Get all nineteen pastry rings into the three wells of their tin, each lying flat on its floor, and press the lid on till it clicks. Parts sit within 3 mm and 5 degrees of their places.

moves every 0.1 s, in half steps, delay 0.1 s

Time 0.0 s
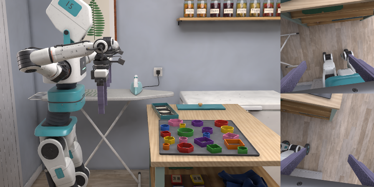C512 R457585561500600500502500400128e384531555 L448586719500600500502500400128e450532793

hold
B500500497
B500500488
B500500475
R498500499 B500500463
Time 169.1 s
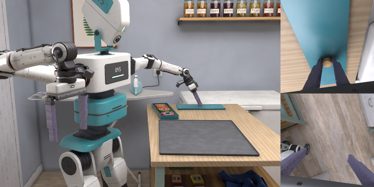C512 R439585481500600500450500413128e374531515 L608632776545589500501499600029e509553750

L475424484498520499500
L460438477500532500500
L452466471500540500500e454506516
L448486466498544499500e454512508
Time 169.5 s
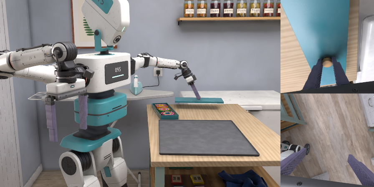C512 R439585481500600500450500413128e374531515 L601620772544589492520499598029e499552753

L445494464498544499500e459510509
L442498465500544500500
L441500466499544502500
L441498466499544502500
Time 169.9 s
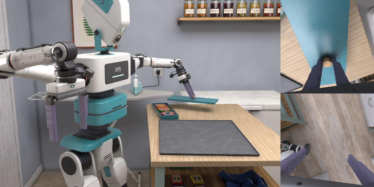C512 R439585481500600500450500413128e374531515 L589619764539589477551499586029e490553755

L442498468500544500500
L441498466500542500500
L441500466499542502500
L440500468499544502500e478510500
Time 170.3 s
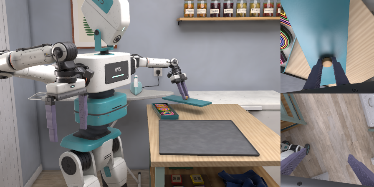C512 R439585481500600500450500413128e374531515 L576619757530589466576499565029e484554756

L439500470500544500500
L440500468500544500500
L439502470499542502500
L439506470499540502500
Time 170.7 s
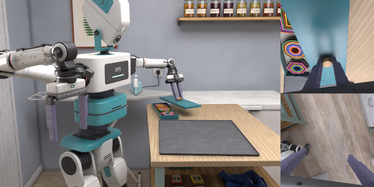C512 R439585481500600500450500413128e374531515 L562619750516589458594499535029e479555756

L440512471500536500500
L455520478500524500500
L473522487499510502500
L490514493
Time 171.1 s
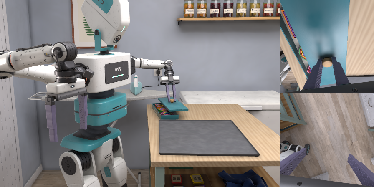C512 R439585481500600500450500413128e374531515 L550624745506589455599500513029e474555756

L498504499500500500500
L500498500
hold
hold
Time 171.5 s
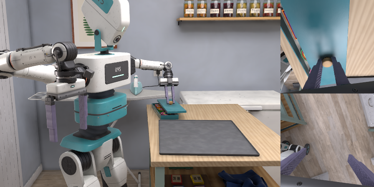C512 R439585481500600500450500413128e374531515 L550624745506589455599500513029e474555756

hold
L481502497e482510498
L463504495498500499500
L456504495
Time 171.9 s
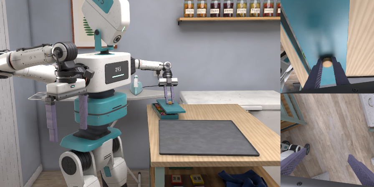C512 R439585481500600500450500413128e374531515 L545625744507589455599500514029e470556755

L457506493
L467508495
L481508497
L491510499
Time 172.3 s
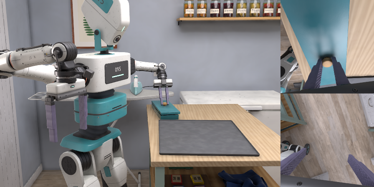C512 R439585481500600500450500413128e374531515 L539627743507589455599500514029e463556754

L497512501
L500514500
L500514500
L500508500
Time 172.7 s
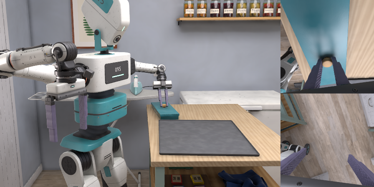C512 R439585481500600500450500413128e374531515 L539630743506589455599500513029e463557754

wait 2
L500508500
L500514500
L500522500
L500530500
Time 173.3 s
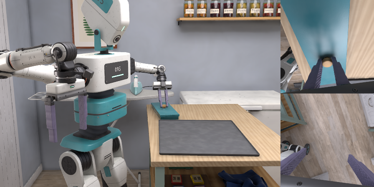C512 R439585481500600500450500413128e374531515 L539630743507589454599499513029e463557754

L499534502
L500536500
L500538500
hold
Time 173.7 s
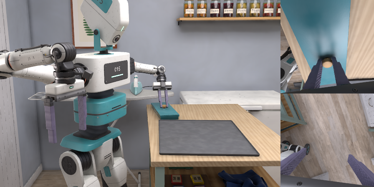C512 R439585480500600500450500413128e374531515 L539631743507588454599499514029e464558754

hold
L500528500
L500520500
L500512500
L500506500503500499511e494504498
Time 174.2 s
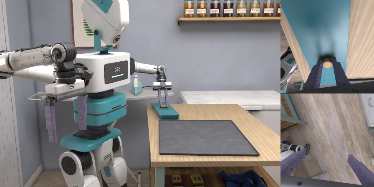C512 R439585481500600500450500413128e374531515 L539631743507589454599500514029e463557754

L500504500e494506498
hold
hold
L498502499500500500540
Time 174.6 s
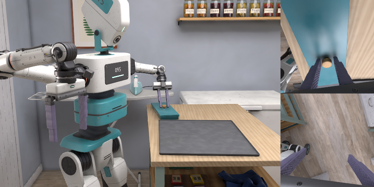C512 R439585481500600500450500413128e374531515 L539631743507589455599499514040e463558754

L498490499500500500540
L496470500500500500540
L496440495
L491416487e485476497
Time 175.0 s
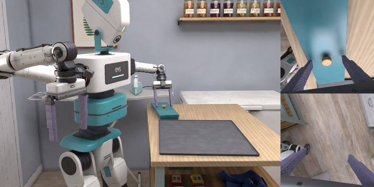C512 R439585481500600500450500413128e374531515 L539624743507589455599499514101e461555754

L473408468e467476493
L458414451499500502500e453476484
L458438454
L469464463
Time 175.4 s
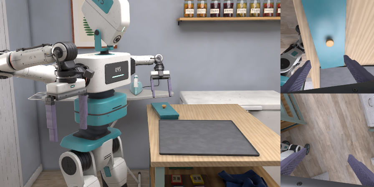C512 R439585481500600500450500413128e374531515 L531606734507589456599499514101e453550751

L476474470e475508491
L476476470e485564493
L477478473e502602494
L481480478e512594493
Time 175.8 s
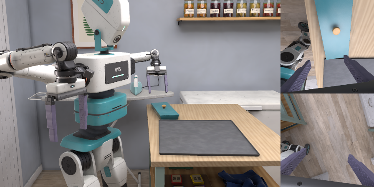C512 R439585481500600500450500413128e374531515 L526601729507589455599499514101e450562749

L486488484e510554495
Le508520498
L498500499
hold
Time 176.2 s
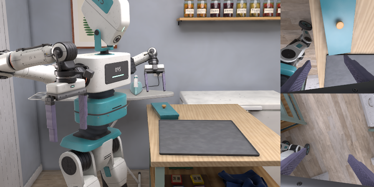C512 R439585481500600500450500413128e374531515 L524599726507589455599499514101e451569749

hold
hold
hold
hold
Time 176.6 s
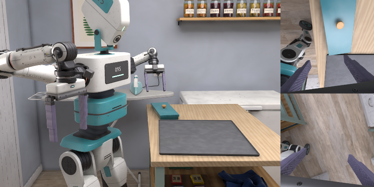C512 R439585481500600500450500413128e374531515 L524599726507589455599500514101e451569749

hold
hold
hold
hold
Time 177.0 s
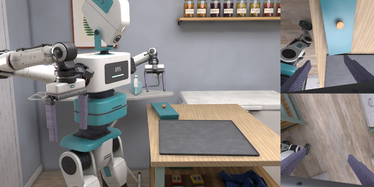C512 R439585481500600500450500413128e374531515 L524599726507589455599500514101e451569749

done
